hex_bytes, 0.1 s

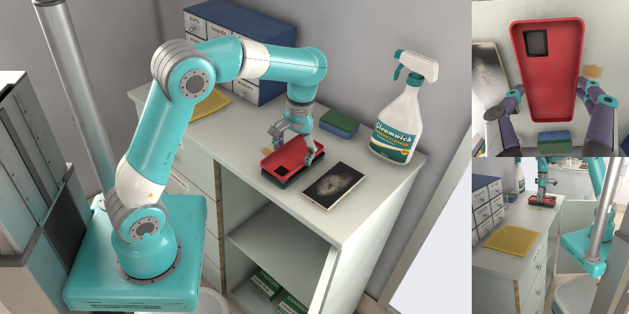R 135 575 663, 0 100 1, -70 -1 72, 74, tips 0 -44 123, 10 44 124, -10 44 124. Camera 1478, 0 66 75, 100 1 0

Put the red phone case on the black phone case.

7FC7ED80780080080071E800800800800800800800800800
